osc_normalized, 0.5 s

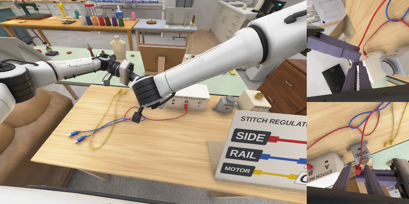R 518 61 988, 70 8 -71, 31 86 40, 38. L 556 55 997, -15 -91 -37, 30 32 -90, 7. Base. Head 6 48. Camera 148 8 1347, 66 7 -74, 11 -99 0

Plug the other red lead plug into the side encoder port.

[0.027, -0.003, -0.004, 0.000, 0.000, 0.000, 0.41, 0.000, 0.000, 0.000, 0.000, 0.000, 0.000, 1.00, 0.000, 0.000, 0.000, 0.000, 0.000]
